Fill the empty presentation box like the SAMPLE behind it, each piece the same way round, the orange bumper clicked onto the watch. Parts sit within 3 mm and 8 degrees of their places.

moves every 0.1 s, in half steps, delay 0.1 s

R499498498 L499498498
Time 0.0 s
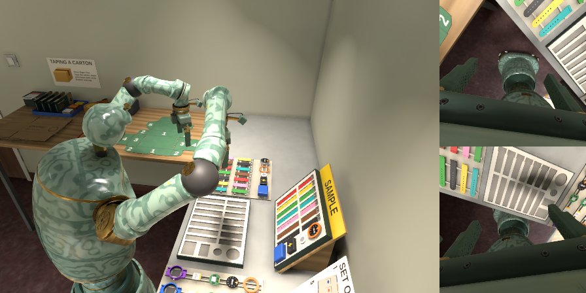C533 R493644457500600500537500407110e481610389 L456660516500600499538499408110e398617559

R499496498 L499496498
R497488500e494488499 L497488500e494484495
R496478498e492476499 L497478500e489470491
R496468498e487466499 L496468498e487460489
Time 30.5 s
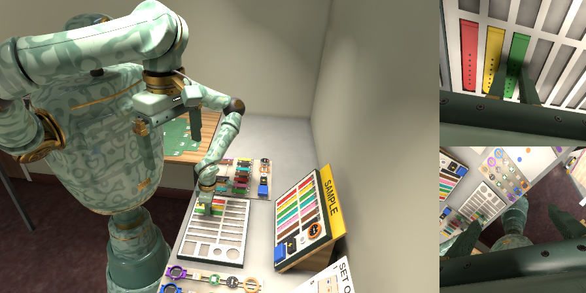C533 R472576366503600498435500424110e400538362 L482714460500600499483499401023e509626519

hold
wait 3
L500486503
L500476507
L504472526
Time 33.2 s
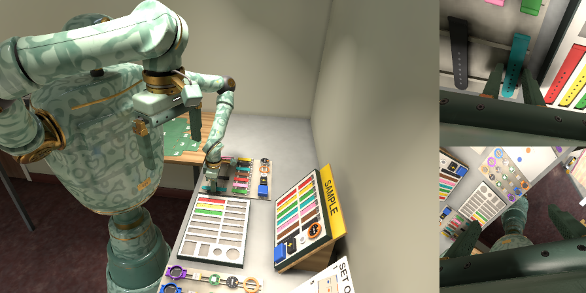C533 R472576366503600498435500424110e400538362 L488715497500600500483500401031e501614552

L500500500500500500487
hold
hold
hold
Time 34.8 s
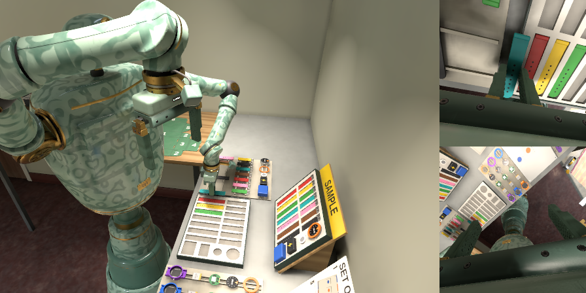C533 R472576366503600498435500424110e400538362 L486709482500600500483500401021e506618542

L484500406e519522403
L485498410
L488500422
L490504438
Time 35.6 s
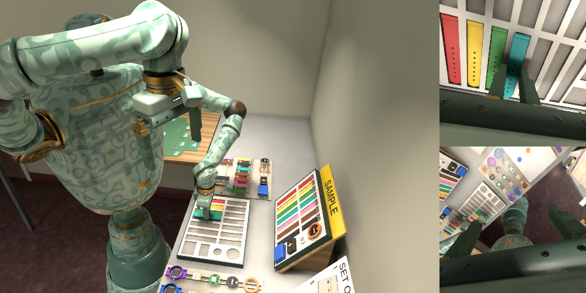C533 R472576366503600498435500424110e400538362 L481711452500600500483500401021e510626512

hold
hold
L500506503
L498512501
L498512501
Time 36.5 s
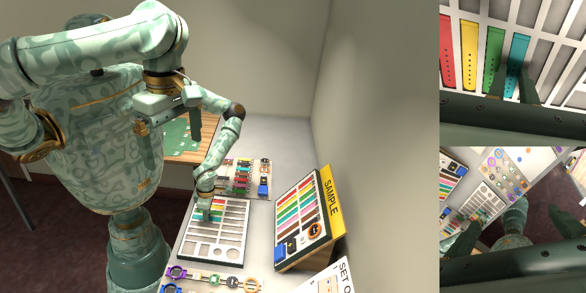C533 R472576366503600498435500424110e400538362 L481714452500600499483499401021e509627511

L498500501500500500510
hold
hold
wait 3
L500486500
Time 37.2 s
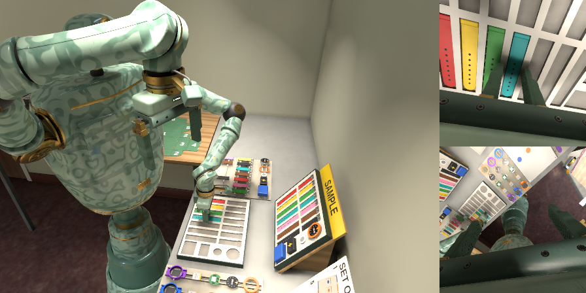C533 R472576366503600498435500424110e400538362 L481714452500600499483499401031e509627511

L502472503
L508460514
L518452532
L531454557
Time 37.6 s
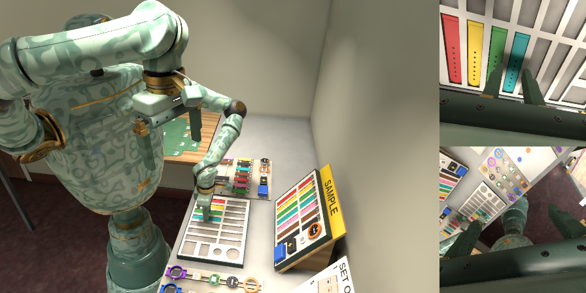C533 R472576366503600498435500424110e400538362 L481710452500600499483499401031e510624513

L543460577
L550470590
L552478593
L551484594
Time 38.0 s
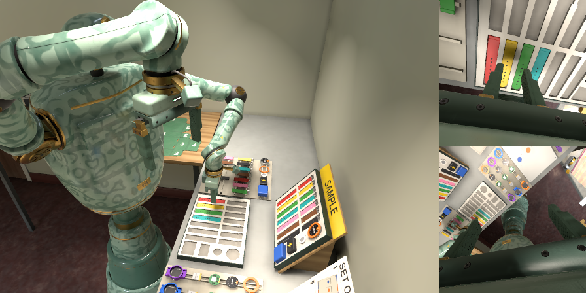C533 R472576366503600498435500424110e400538361 L490700468500600499483499401031e510615532

L544486596
L538490598
L531492601
L523496604
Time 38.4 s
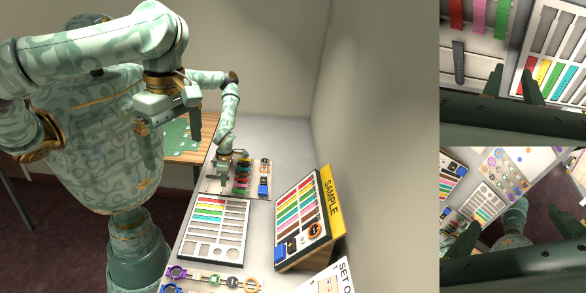C533 R472576366503600498435500424110e400538361 L500697489500600499483499401031e502607553

L516498604
L508500607
L501502608
L493506606
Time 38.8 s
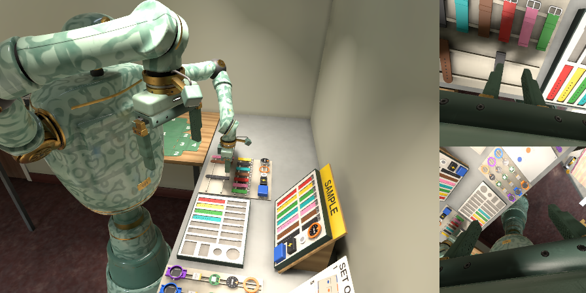C533 R472576366503600498435500424110e400538361 L504697511500600499483499401031e489600569

L490506606e434470545
L485510607e436474538
L484514605e444476528
L485518602e454478521
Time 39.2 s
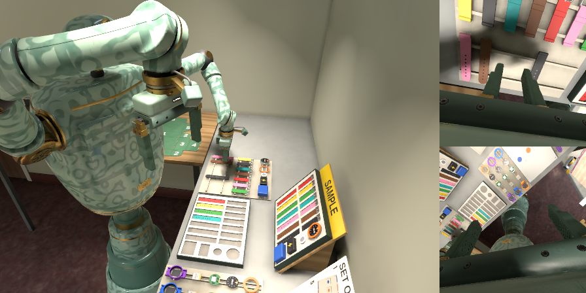C533 R472576366503600498435500424110e400539362 L502698534500600500483500401031e475593579

L484526598
L489532574
L491540553
L496536525
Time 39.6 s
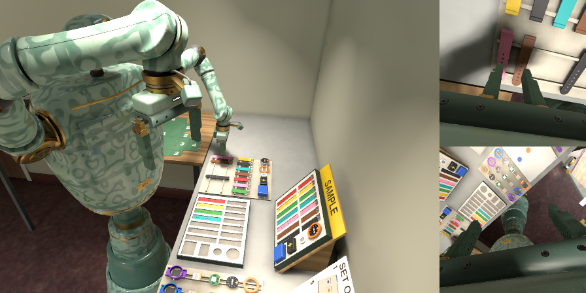C533 R472576366503600498435500424110e400539362 L499704554500600500483500401031e468589582

L499526508
L498514501
hold
hold
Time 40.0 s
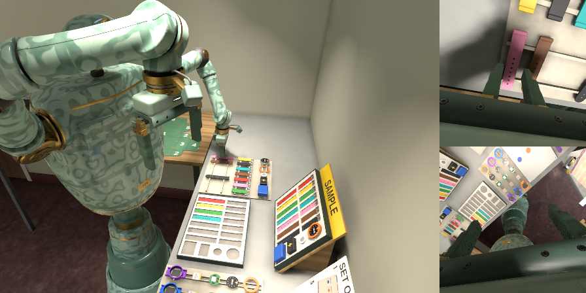C533 R472576366503600498435500424110e400539362 L499710558501600500483500401031e472591581

hold
L503510500
L504522502
L503522500
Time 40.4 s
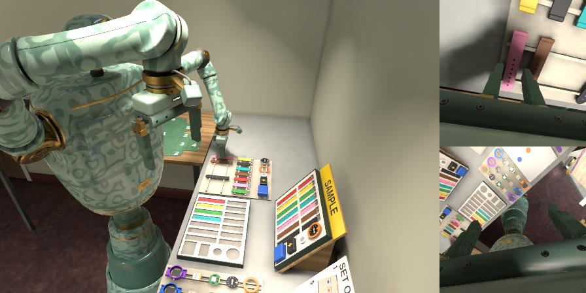C533 R472576366503600498435500424110e400539362 L499712558500600500483500401031e472592580

L500514500
L498508501
L498504501
hold
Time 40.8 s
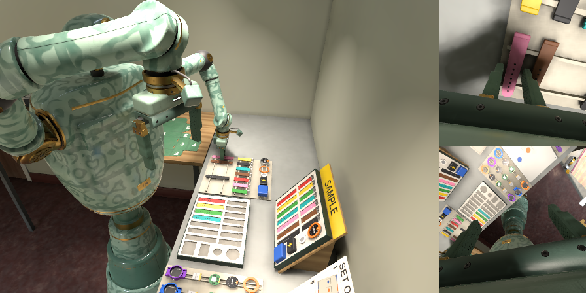C533 R472576366503600498435500424110e400539362 L499715558500600500483500401031e475594579

hold
L502500499500502500487
hold
hold
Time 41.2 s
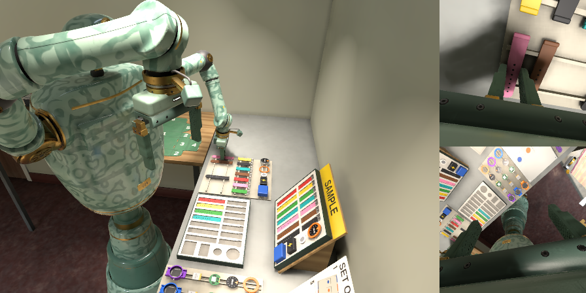C533 R472576366503600498435500424110e400539362 L499715558500600500482500402021e476594579

hold
L498498501500500500496
hold
hold
L499500498
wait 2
L500486500500500500490
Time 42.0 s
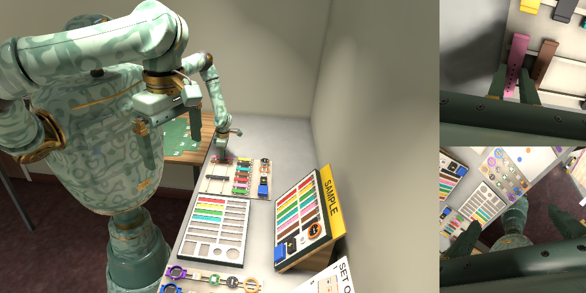C533 R472576366503600498435500424110e400539362 L499715558500600500482500402021e476594579

L500472497
L503460483
L505456462
L508456435
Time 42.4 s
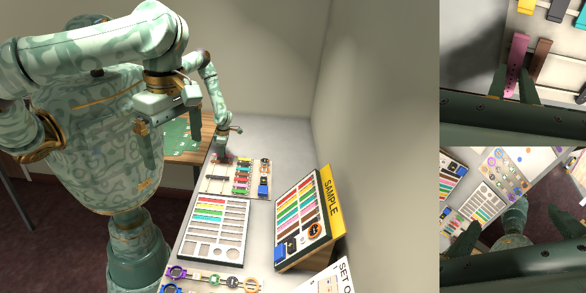C533 R472576366503600498435500424110e400539362 L499710556500600500482500402021e472592580

L511462413
L513470402
L515476401
L514480396
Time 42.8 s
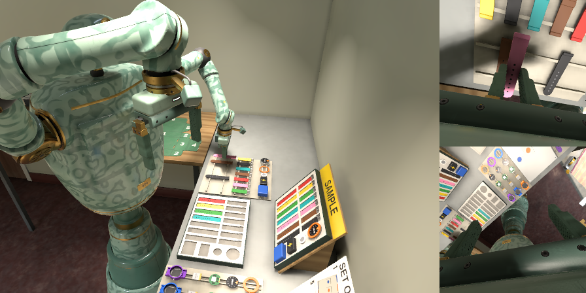C533 R472576366503600498435500424110e400539362 L502702540500600500482500402021e474592579

L511486399
L505488398
L502490397
L496492395
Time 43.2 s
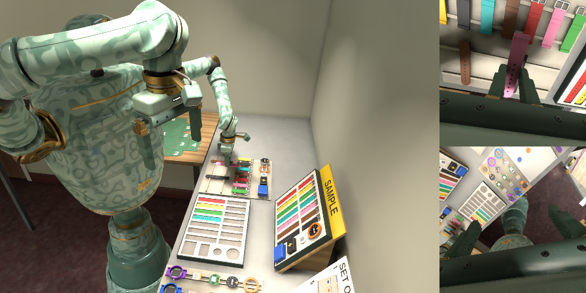C533 R472576366503600498435500424110e400539362 L504698517500600500482500402021e486598572

L490494394
L482496397e560530425
L475500397
L470502401
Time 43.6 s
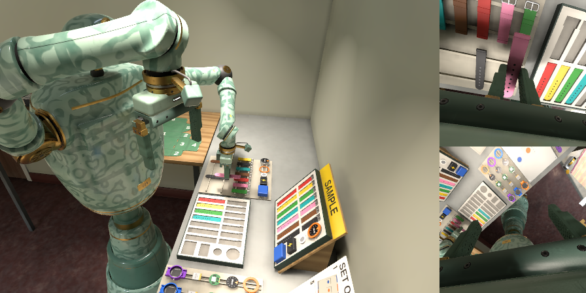C533 R472576366503600498435500424110e400538362 L503697498500600500482500402021e499606558

L464504402
L458506404
L455508407
L453512411
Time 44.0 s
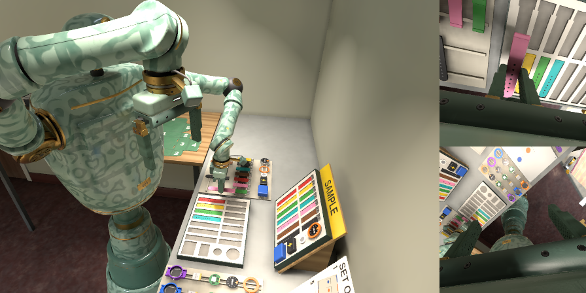C533 R472576366503600498435500424110e400538362 L495698473500600500482500402021e509613538

L452516409e515530393
L453522411499500498500
L455526417
L466534436
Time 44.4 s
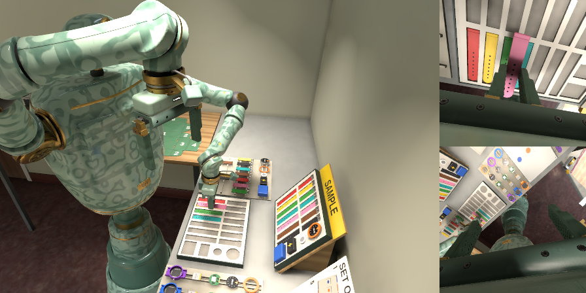C533 R472576366503600498435500424110e400538362 L486701456500600500483500402021e512620516

L477538458
L488534479
L495526494
L500514500
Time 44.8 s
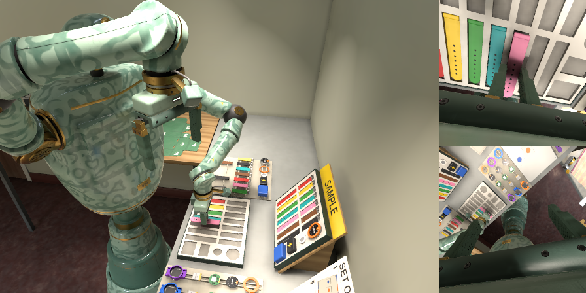C533 R472576366503600498435500424110e400538362 L479709443500600500483500402021e509627504

hold
hold
L498500501
hold
L498506501
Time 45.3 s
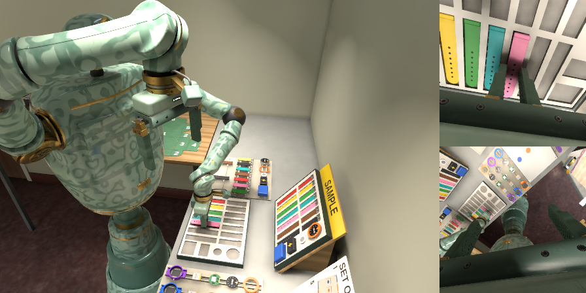C533 R472576366503600498435500424110e400538362 L479711443500600500483500402021e508628504

L500512500
L500512500
L498508501
hold
